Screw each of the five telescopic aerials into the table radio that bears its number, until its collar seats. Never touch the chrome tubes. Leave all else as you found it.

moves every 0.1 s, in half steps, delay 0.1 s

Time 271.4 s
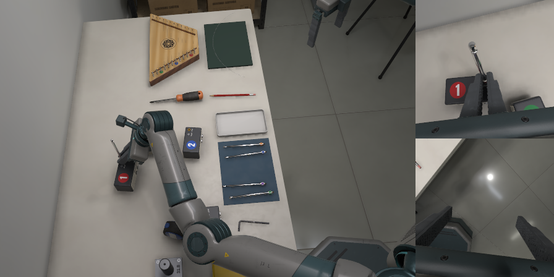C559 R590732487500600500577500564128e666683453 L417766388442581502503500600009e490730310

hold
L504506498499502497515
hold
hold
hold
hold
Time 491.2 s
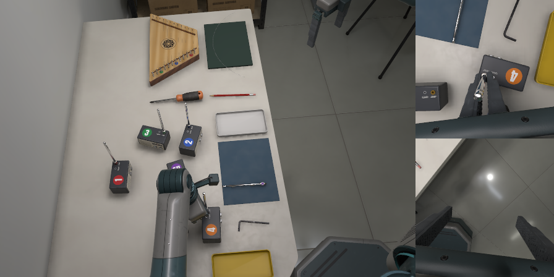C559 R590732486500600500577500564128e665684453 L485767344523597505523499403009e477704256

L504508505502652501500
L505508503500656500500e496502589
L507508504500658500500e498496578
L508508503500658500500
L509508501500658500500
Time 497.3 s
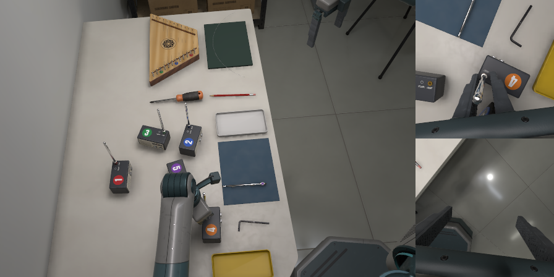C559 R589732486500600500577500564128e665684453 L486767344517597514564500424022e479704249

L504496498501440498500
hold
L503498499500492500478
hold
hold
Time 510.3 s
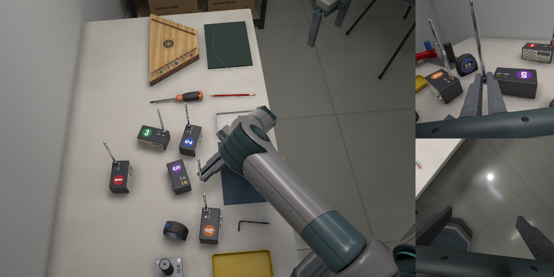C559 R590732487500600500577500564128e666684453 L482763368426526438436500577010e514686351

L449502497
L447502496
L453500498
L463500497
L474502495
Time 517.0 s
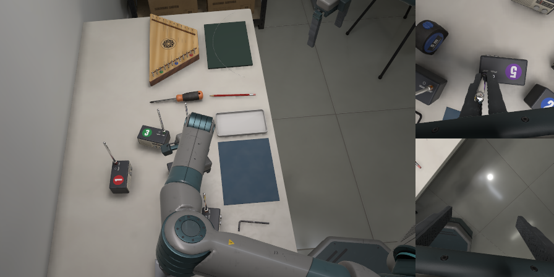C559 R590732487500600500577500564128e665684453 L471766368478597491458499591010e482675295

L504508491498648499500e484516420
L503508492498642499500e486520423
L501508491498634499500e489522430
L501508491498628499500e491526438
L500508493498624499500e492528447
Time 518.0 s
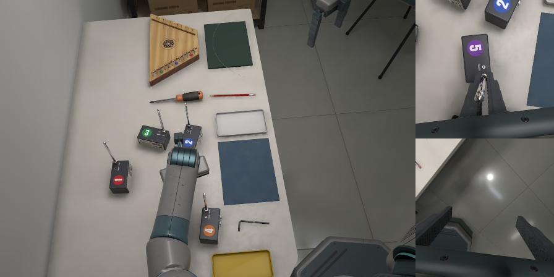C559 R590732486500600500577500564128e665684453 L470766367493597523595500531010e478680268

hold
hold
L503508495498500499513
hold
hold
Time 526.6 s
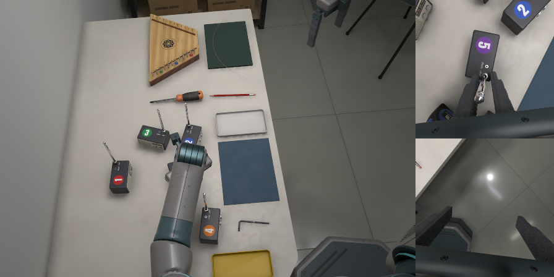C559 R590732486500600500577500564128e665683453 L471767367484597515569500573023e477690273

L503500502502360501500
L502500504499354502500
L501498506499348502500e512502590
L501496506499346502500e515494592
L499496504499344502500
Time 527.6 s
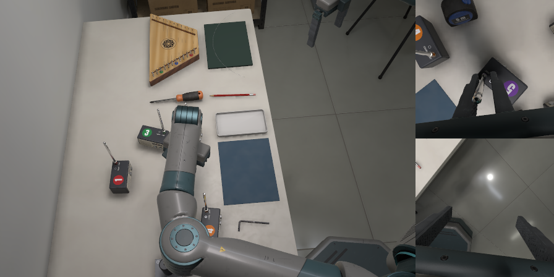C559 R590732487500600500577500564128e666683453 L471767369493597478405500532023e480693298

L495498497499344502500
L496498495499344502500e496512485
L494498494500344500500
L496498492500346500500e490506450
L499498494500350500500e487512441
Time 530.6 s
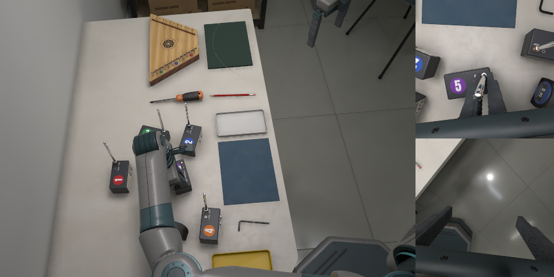C559 R590732487500600500577500564128e666683453 L469767368523597501507500400009e477698285

L505506503502650501500
L505506503502654501500e515496578
L506506502500656500500
L507506500500658500500
L508506498500658500500e508494534
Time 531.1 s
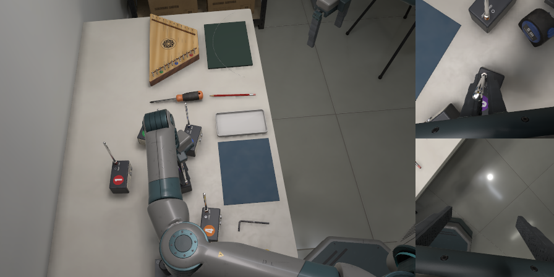C559 R590732487500600500577500564128e666683453 L470767369512597481416500446009e480697298

L507506497500658500500
L508506496500658500500
L506506494500656500500e495490482
L504506493498656499500e492488466
L506506492498656499500
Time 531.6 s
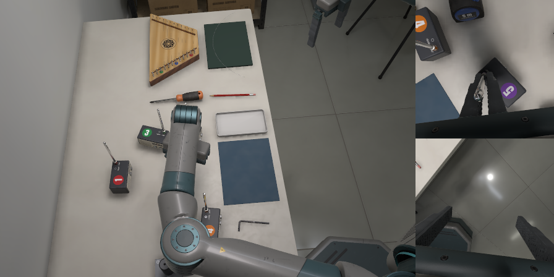C559 R590732487500600500577500564128e666683453 L471767369490597480409499542009e480695298

L504506491498658499500
L502506489498656499500
L499506490498654499500
L499506490498648499500
L498506492498644499500
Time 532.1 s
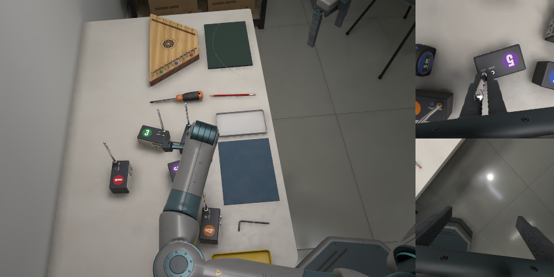C559 R590732486500600500577500564128e665683453 L472767368477597500496499600009e478694285

L497506493500638500500
L497506493500634500500
L496506495499628502500
Re493504500 L496506495499624502500e501506460
L496506495499598502500
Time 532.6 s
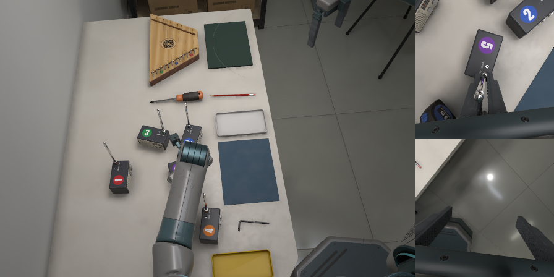C559 R590732486500600500577500564128e665683453 L471767367486597518579499561009e476696270

L498506496500560500500
L499506497500528500500
hold
hold
hold
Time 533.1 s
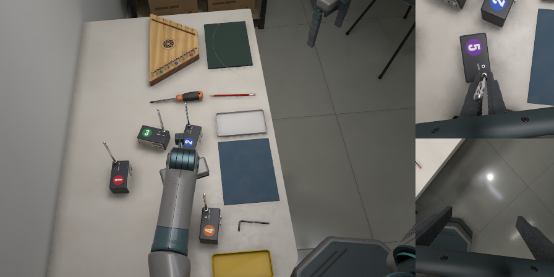C559 R590732487500600500577500564128e665683453 L471767366494597522595500530009e476696266

hold
L501506498500500500513
hold
hold
hold
L503496499500490500500
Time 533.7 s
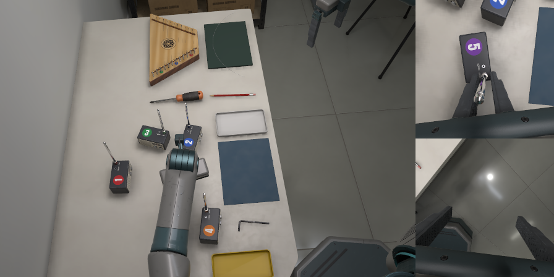C559 R589732487500600500577500564128e665683453 L471768366494597522596499530022e476696266

L503494499500458500500
L504490501499422502500
L505490503499394502500
L507492504499380502500
L505496503500374500500
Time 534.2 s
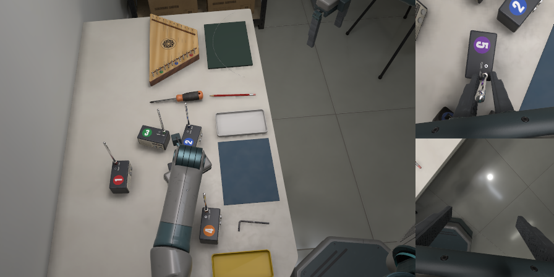C559 R589732486500600500577500564128e665683453 L471767366487597518580500560022e476696269

L505498503502368501500
L502498504501362503500
L502498504499354502500
L499498504499348502500e511504592
L499498504500346500500
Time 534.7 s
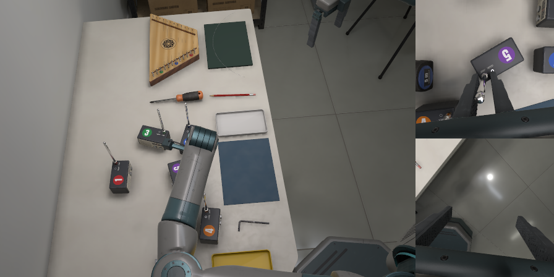C559 R589732486500600500577500564128e665683453 L472767368477597500498500600022e477697283

L499498504499344502500
L499498502499344502500e515508568
L497498501499344502500
L496496499499344502500
L496496499500344500500
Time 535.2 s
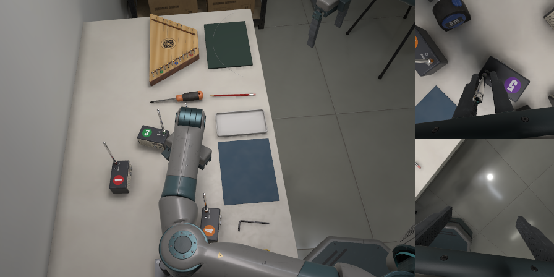C559 R590732487500600500577500564128e666684453 L471767369492597478406500534022e480698298

L497498498500344500500e503516509
L496498495500344500500
L496498495500344500500
L496498492500344500500e489512462
L497498493500346500500e488510446
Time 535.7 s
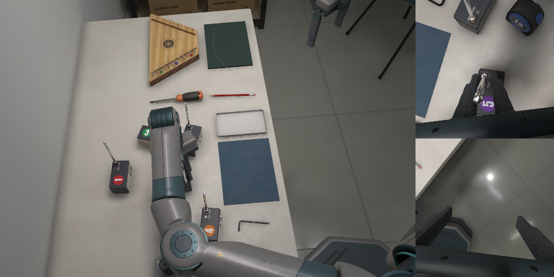C559 R590732487500600500577500564128e666683453 L470767368514597482421500439022e480701297

L498498492500348500500
L502498494500354500500
L502498494500358500500
L503498495501362498500
L504498493501366498500
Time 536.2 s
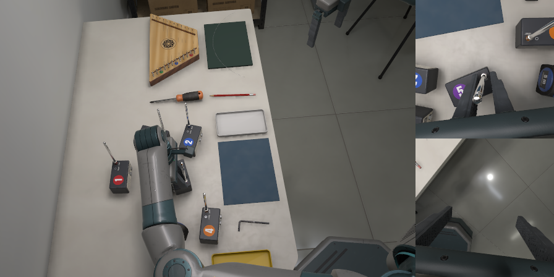C559 R590732486500600500577500564128e666683453 L469767367522598503514500401022e477703283

L504496493501368498500
L506496494501370498500
L506498494501374498500e499498454
L507498497501398498500e499492468
L506498499501438498500
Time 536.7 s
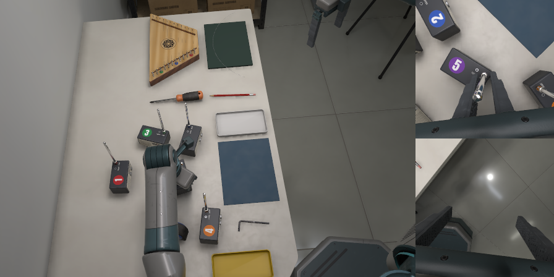C559 R589732486500600500577500564128e666683453 L470767366509597521592500460022e477703267

hold
L503496499500490500478
L501498498
hold
hold
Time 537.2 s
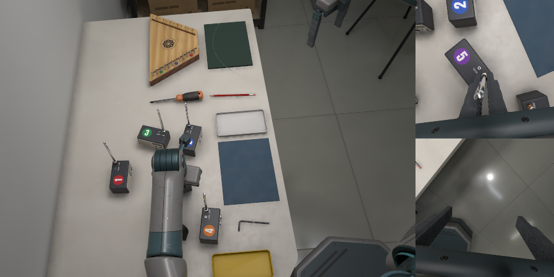C559 R589732487500600500577500564128e665684453 L470767366505597522598500478010e477703266

hold
L501500498500526500500
L500504500500564500500
L497506501500598500500
L499508502500618500500
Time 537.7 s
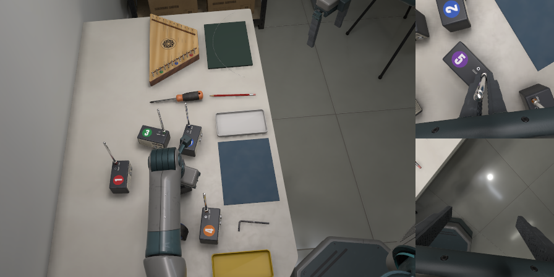C559 R590732486500600500577500564128e665684453 L470767366511597520588499453010e476703269

L499508502500626500500
L499508502502632501500e504502577
L501508503502636501500
L501508503502640501500
R501498498 L502508504499644502500
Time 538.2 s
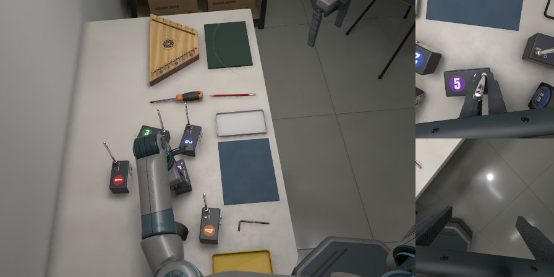C559 R590732487500600500577500564128e665683453 L469767367523597504515500401010e477704283

L503508502499650502500
L505508503499654502500e517490583
L506508502500656500500
L506508502500656500500
L507508500500656500500
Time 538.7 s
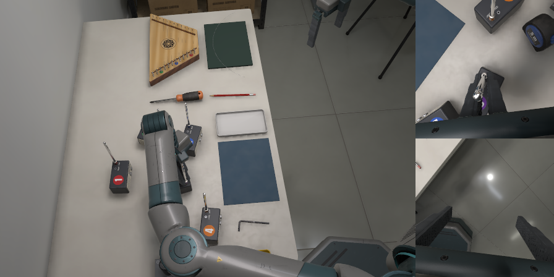C559 R590732487500600500577500564128e665684453 L470767369516597483428500431010e480702296

L508508498500658500500e505490518
L507508497500658500500
L508508496500658500500
L506508494498656499500
L506508492498656499500e488490456
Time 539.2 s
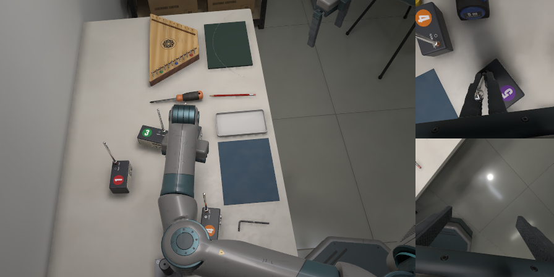C559 R590732487500600500577500564128e665684453 L471767369491597479406499534010e480699299

L506508492498656499500
L504508491499658497500
L502508489498656499500
L501508491498652499500
L499508490498646499500e491498424
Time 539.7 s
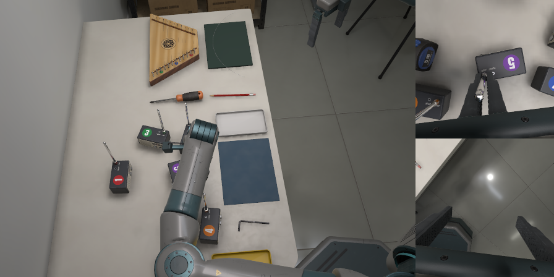C559 R590732487500600500577500564128e665684453 L472767368477597500498499600010e477698283

L498508492498640499500
L498508492498636499500
L497508493497630501500
L496508495499626502500
L496508495500612500500
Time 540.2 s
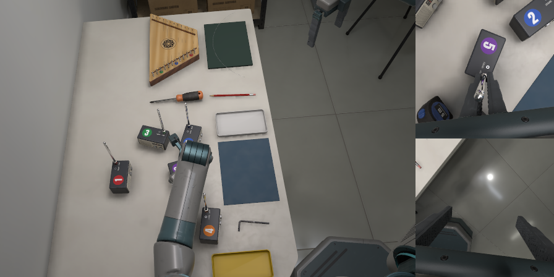C559 R590732486500600500577500564128e665684453 L471767367485597518575500567010e476697271

L498508496500576500500
hold
hold
hold
hold
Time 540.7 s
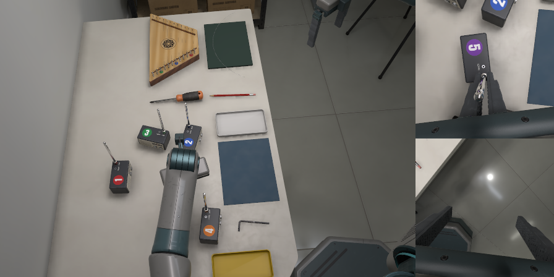C559 R590732487500600500577500564128e665684453 L471767366493597523595500531010e476698266

L501508498500502500513
hold
hold
hold
L502494497499498502500
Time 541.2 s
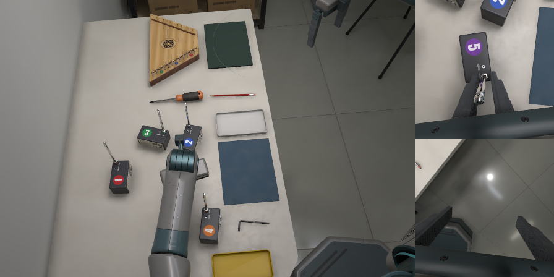C559 R589732487500600500577500564128e665684453 L471769366494597522596499530023e476699266

L504492498499472502500e499488516
L504492501500436500500
L506490502500404500500
Re493504500 L505492503500384500500e500506550
L505494503500376500500
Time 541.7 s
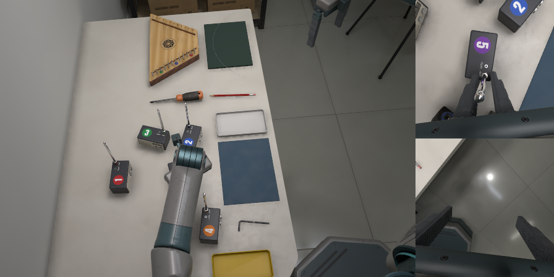C559 R589732487500600500577500564128e665683453 L471767367485597517574500568023e476697270

L505498503500366500500
L504498505499360502500
L504498505499354502500
Re494502498 L502498504499348502500e511504592
L499498504499346502500
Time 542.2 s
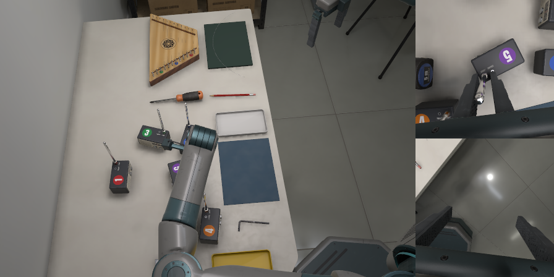C559 R589732487500600500577500564128e665684453 L472767368478597499495500600023e477699282

L499496504499344502500
L498496503499344502500
L497498501499344502500e515510560
L496498499499344502500
L496498499499344502500
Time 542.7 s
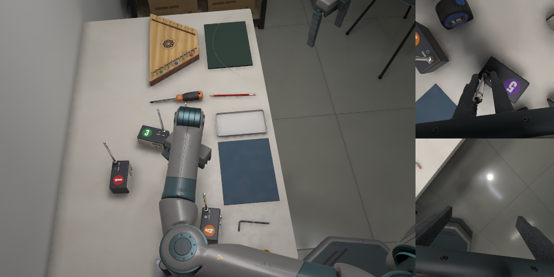C559 R589732487500600500577500564128e666683453 L471767369494597478404500530023e480701298

L497498498499344502500
L495500497499344502500e501514498
L496498495500344500500
L496498495500344500500
L497498493500344500500e488512449
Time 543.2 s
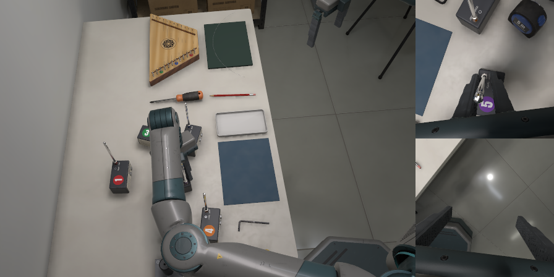C559 R590732487500600500577500564128e666683453 L470767368517597484431500428023e480704296

L498498492500348500500
L498498492500352500500
L501496491500356500500
L503498492500360500500
L504498493501364498500
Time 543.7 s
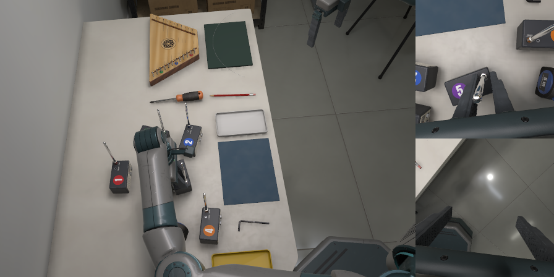C559 R589732486500600500577500564128e666683453 L469767367522597506528500404023e477706281

L505498496501368498500
L505496496501370498500
L507498497501372498500
L507496497503388499500
L507498497503426499500
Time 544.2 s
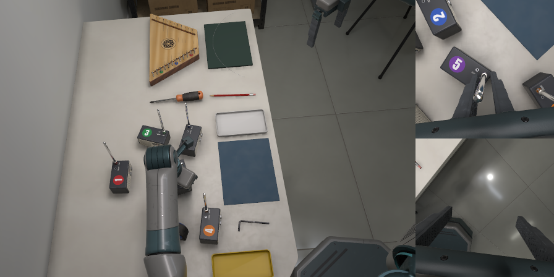C559 R589732486500600500577500564128e665683453 L470767366509597521593500462023e477708268

hold
hold
L501498498500496500477
hold
hold
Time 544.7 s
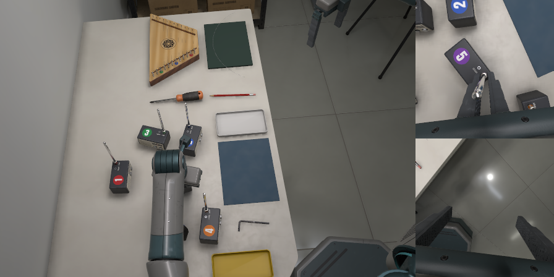C559 R589732487500600500577500564128e665683453 L470767366505597523598500478010e477708266

hold
L503498499500516500500
L500502500500552500500
L499504502500588500500e500502536
L499506502500612500500
L499506502500624500500
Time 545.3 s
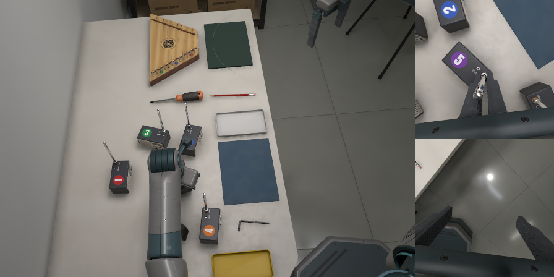C559 R589732486500600500577500564128e665683453 L470767366512597520587500450010e477708270

L501506503499630502500
L501506503499634502500e506496585
L502506504500640500500
L502506504500644500500
L505506503500648500500
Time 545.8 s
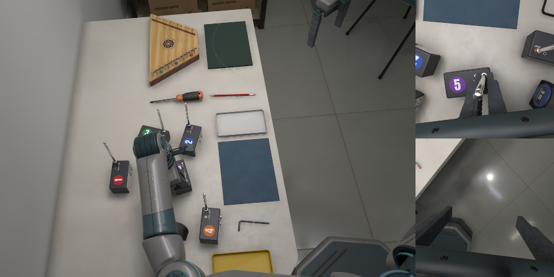C559 R590732487500600500577500564128e665683453 L469767367523597502511500401010e478707286

L505506503500652500500e517488583
L508506503500654500500
L509506501500656500500
L507506500500656500500
L508506498500658500500e506494523
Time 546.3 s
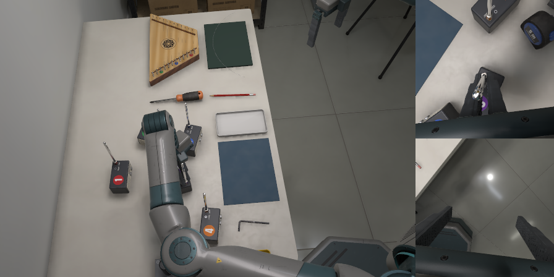C559 R590732487500600500577500564128e665683453 L470767369515597483425500434010e480704297

L508506498500658500500
L508506496500658500500e496488488
L508506496498656499500e493492474
L507506493498656499500e489490462
L506506492498656499500e488494446
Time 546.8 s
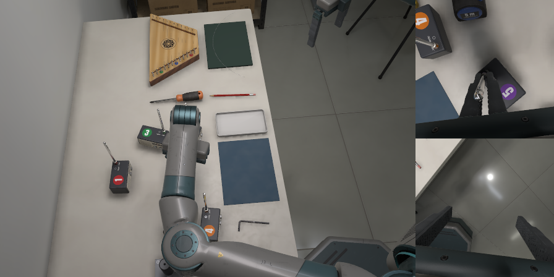C559 R590732487500600500577500564128e665683453 L471767369488597480412499548010e480701296

L504506491498656499500e486494435
L502506489498656499500e487494426
L501506491498654499500e488498420
Re493502500 L499506490498652499500e491494420
Re493508500 L498506492498646499500e493488423
